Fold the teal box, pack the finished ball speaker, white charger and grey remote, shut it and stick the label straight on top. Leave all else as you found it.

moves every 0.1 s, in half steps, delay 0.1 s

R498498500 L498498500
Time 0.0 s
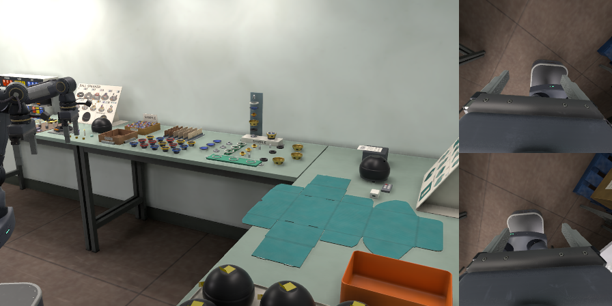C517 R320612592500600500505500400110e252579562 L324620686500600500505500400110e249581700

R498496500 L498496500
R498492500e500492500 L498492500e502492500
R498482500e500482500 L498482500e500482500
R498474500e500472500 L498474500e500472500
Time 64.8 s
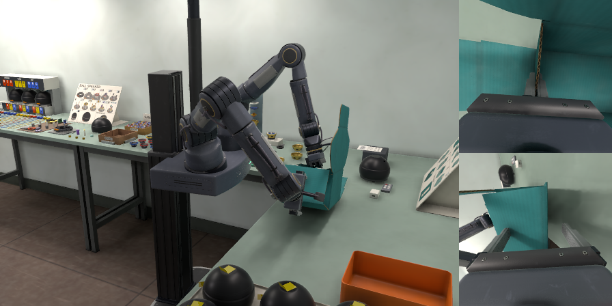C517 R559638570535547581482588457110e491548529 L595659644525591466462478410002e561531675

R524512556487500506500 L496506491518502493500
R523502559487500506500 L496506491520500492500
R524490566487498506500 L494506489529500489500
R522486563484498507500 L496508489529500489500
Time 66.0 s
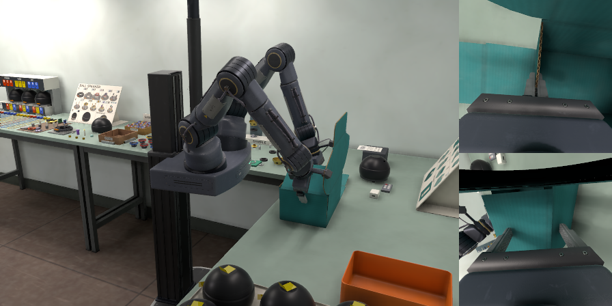C517 R566639588528570566473572436100e503535542 L593658642535593485460500408002e546531652

hold
R501498504496500501500
R503498507489500504500
R502498509480500508500
R502500511473500511497
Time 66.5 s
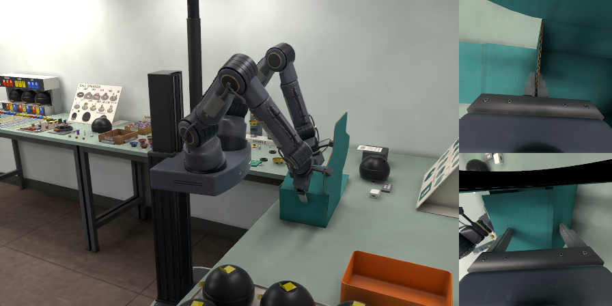C517 R567639589527572563472569433100e504534544 L593658642535593485460500408002e546531652

R504504513471500513500
R504506511469500514496
R502508509469500514500
R502510509467500514495
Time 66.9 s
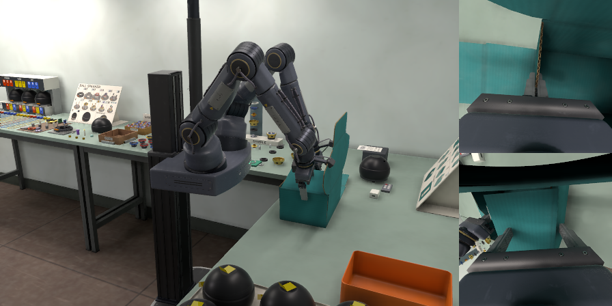C517 R567640591519588544466548419096e510526557 L593658642535593485460500408002e546531652

R501514506467500514500
R501516504467500514500
R499518504469500514497
R499520504469500514496
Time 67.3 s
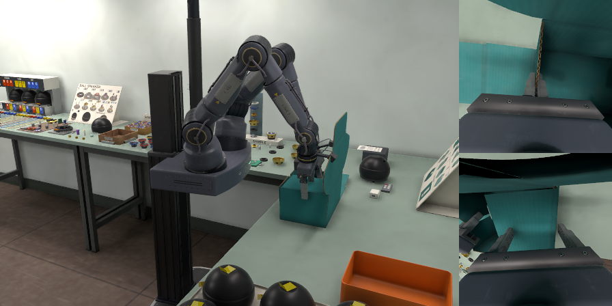C517 R568643592510597522462524411091e517521575 L593658642535593485460500408002e546531652

R500528502471500513500
R500536502476500510500
R500542502482500507500
R500546502
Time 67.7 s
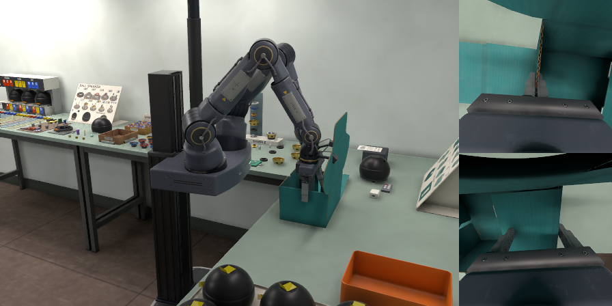C517 R568650592502600502461503408090e526523592 L593658642534593485460500409002e546531652

R500542502498500502500
R498534500498500500480
R498522500496500501500
R498510498493500503462
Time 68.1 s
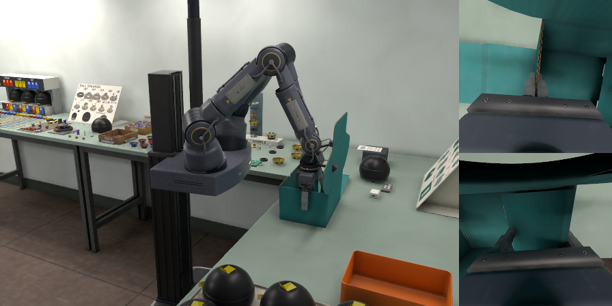C517 R568658592500600500461500408090e532529596 L594658642534593485459500409002e546531652

R496504491491500504500
R491504484489500504460
R490502480489500504490
R491502484489498506490
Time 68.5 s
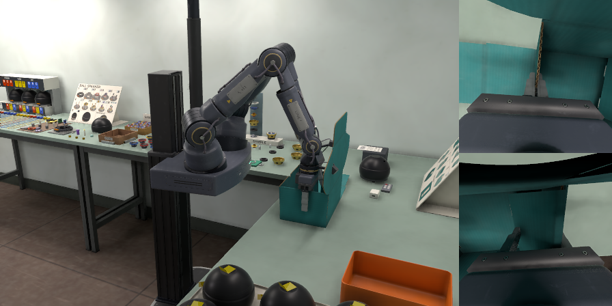C517 R567659589498600493460493409057e534530599 L594658642534593485460500409002e546531652

R492500488489498504490
R491500484491500502490
R491498482495500503490
R491496484 L498510500
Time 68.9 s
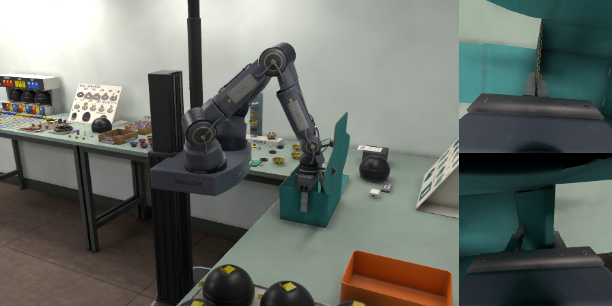C517 R565659586496599488461487409050e534531602 L594658642534593485460500408002e547530653

R492496488
R492498490500500500467
R493498493504500499500
R494500491507500497500
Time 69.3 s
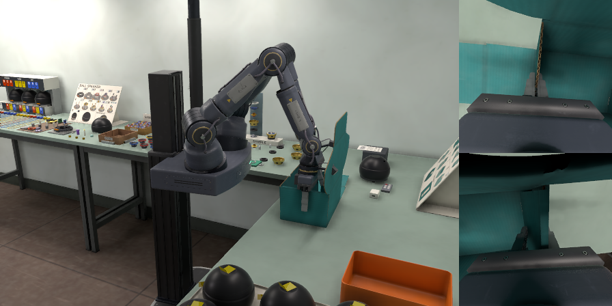C517 R565658584496600491461490408026e534530601 L594658642534593484460499408002e546531652

R493506495502500498500
R494504499498498500500
R496500501500498498500
R498498502502498498500
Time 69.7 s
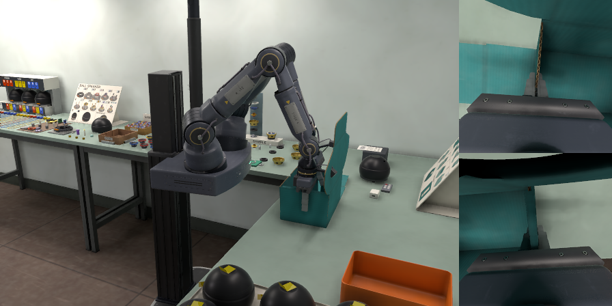C517 R565658583500600499460499408009e531529590 L593658642534593485460500408002e546531652

hold
hold
R500504502
R500514502
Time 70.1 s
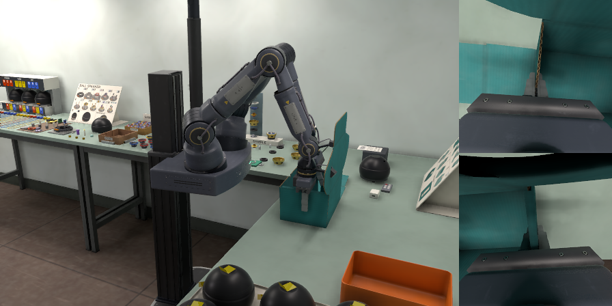C517 R564658583500600500460500408010e531529589 L593658642534593485460500408002e546531652

R500522502
R498532502
R498536502
R498540502
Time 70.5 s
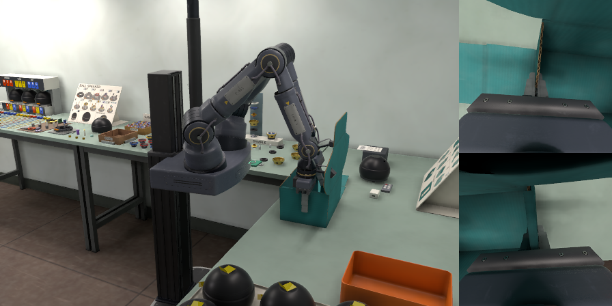C517 R565660584501600499460500408010e532530589 L593658642535593485460500408002e546531652

R498536502
hold
hold
hold
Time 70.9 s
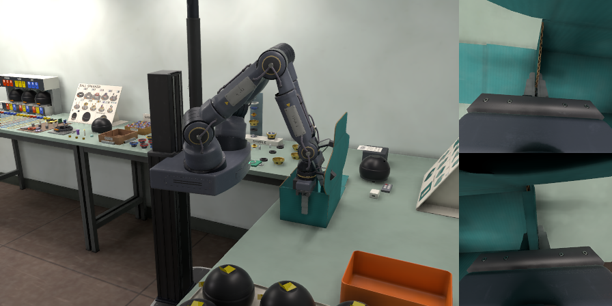C517 R565661584501600499460500408010e533531589 L593658642535592485460500408002e546531652

hold
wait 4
R498520502502498500497 L498510502503498505538
R498514502
R498508502
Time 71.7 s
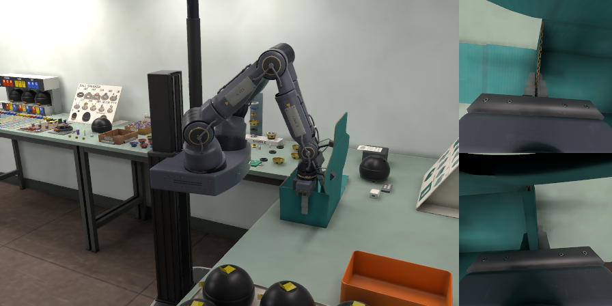C517 R565661584501600499460500408010e533531589 L593658642535592485460500408002e546531652

R498502502 L498506502
R498500502 L497492506
L495468507
L490436508
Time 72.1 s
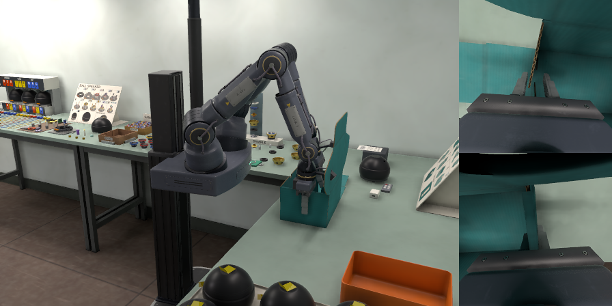C517 R565661584501600500460500408009e533531589 L594658642533593486460500408039e548530655

L488416512
L493412525495500505500
L503420537492500509460
L516442554487502514500e523492667
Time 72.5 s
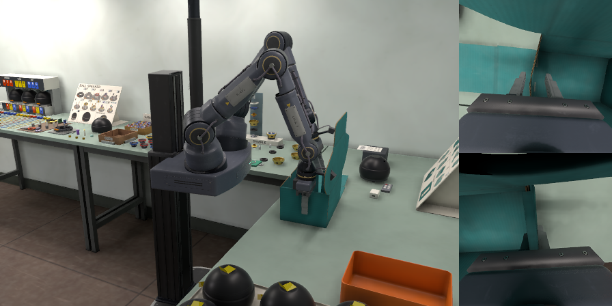C517 R565661583501600500461500408009e533531589 L591643644532594485460499408040e547518677

L523468561484504517500e524514649
L528480568482504521500e521526634
L531480573479506523500e510528618
L532478579477506522500e501530602
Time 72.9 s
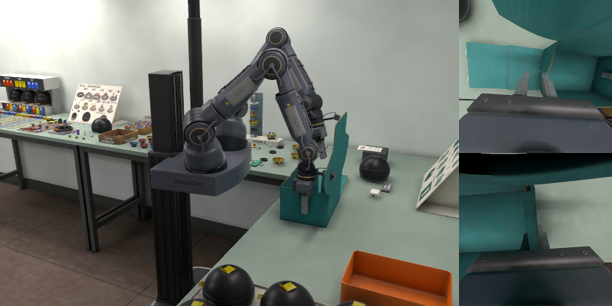C517 R565661584501600500461500408009e533531589 L596634657520595474460484410019e550518710

L533476584475506524500e501536592
L534474586475506526500
R498502500506500499500 L536474588474508528500
R496502497513500496500 L536474590474508528500
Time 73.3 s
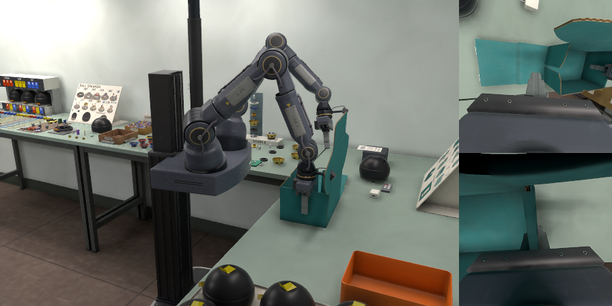C517 R564661584501600500461500408009e533531589 L603628674502590457461462416000e550525730

R493504493520498492500 L534474588477506526500
R494504491527498489500 L532478586477506526500
R492504490531500490500 L533488584477506526500
R492504490529500489500 L530510575479506524500
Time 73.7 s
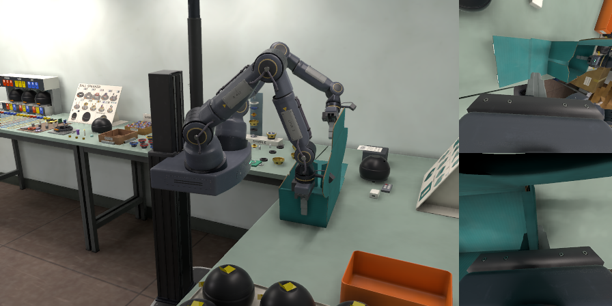C517 R564661582507599513462514409009e529531574 L611622694483579441467439428000e554537740

R493504493522500492500 L518550552484504517500
R495502493515500495500 L506584523490502508500
L494590497495500503500
L488576477500500502500
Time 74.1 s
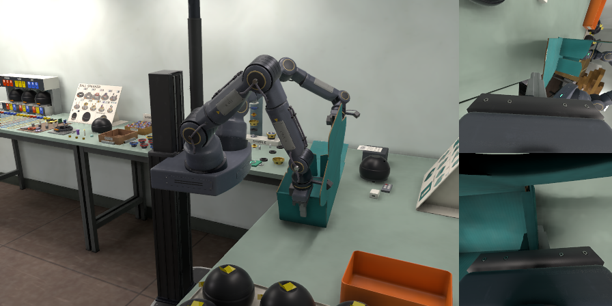C517 R563661581513595528463531412009e521536556 L616629705472569433473427437000e563554745

L478542455
L471512439500500500500
L474494444
L480494457
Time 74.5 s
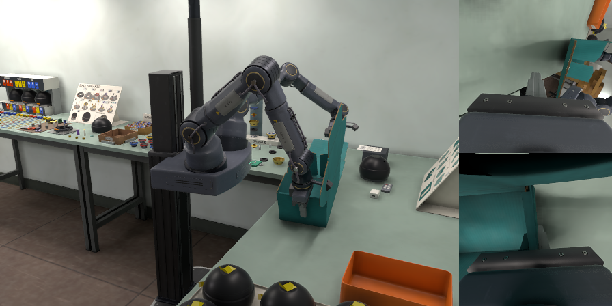C517 R563661581513595529463532413009e521536556 L612642697471567432474426438000e565557744

L490496480
L495498493
hold
L498498500
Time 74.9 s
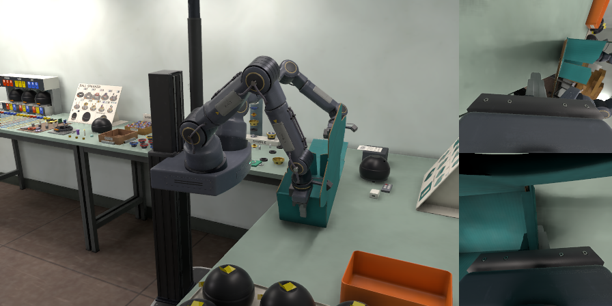C517 R563662581514595529464532413009e521536556 L610641692471567432474426438000e565555743

L498494502500500500521
L500482502493500503500
L498470500487500506540
L492466488482500507540
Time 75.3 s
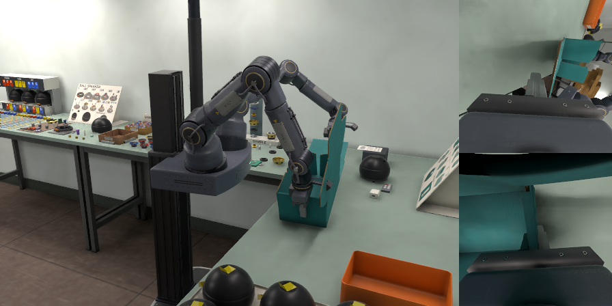C517 R563662581514595529464532413009e521536556 L610639692470564429475423441006e564555744

L487466473478500508540
L477482451480500510540
L470500435484500507540
L467506428489500504540
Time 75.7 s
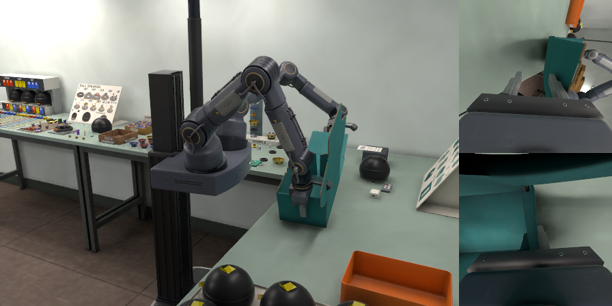C517 R563662581514595529464532413009e521536555 L607634685467552421480414452064e564557745

L467506428493500503539e507508495
L468506431496500501500
R498500502497500504500 L468508433
R499500504493502505500 L469508437
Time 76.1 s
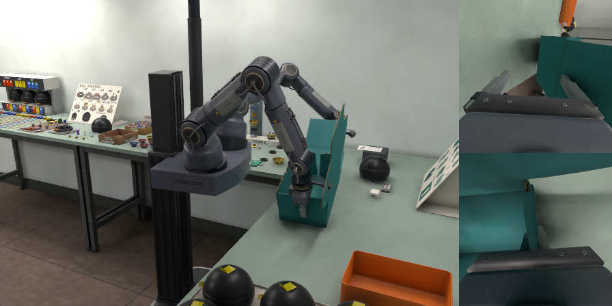C517 R563662580514595530464533413009e520536555 L601636670466547419482412457110e566559744

R501500506489502506500 L471508437
R501500506486500508500 L473510440
R502500509482500509500 L470512435504502499500
R502500509480500510500 L474516444511500496500
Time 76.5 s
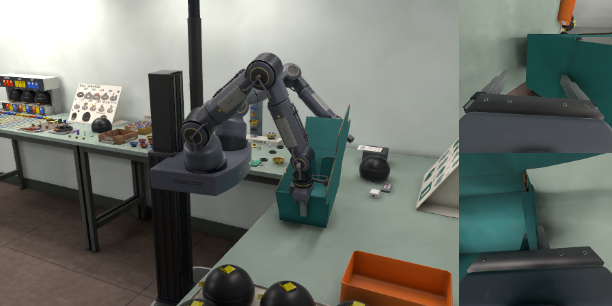C517 R563661581510597521462524411009e524534562 L595638657466547418482412457110e568559741

R502500509480500510500 L475512448514500492500
R502502509480500510500 L475500448514500492500
R500502508480500510500 L477492451516500493500
R501502506484498507500 L480490457520500492500
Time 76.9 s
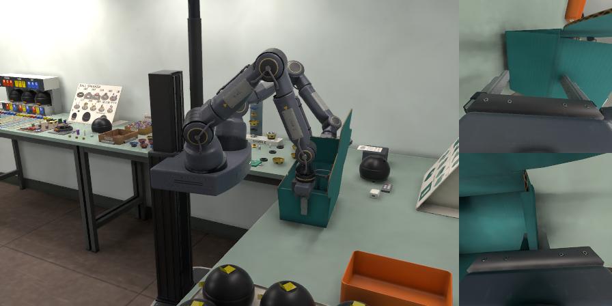C517 R564661583504600507460508409009e530531579 L591640646468556424478417449109e570555734

R501502504489498506500 L482490464522500490491
L486494475520500492500
R500502502 L492498486513500494500
L497498493509500498500
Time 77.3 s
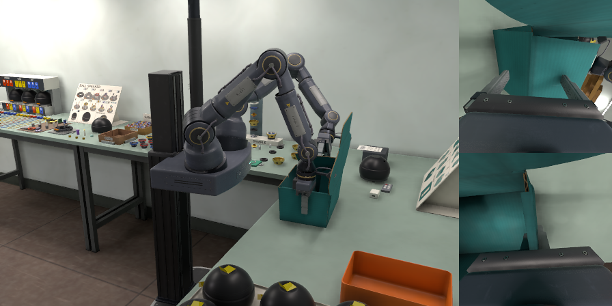C517 R564661583501600500461501408009e533531588 L588639640471567432474426439110e570546725

hold
hold
hold
hold
L498500498505500497500
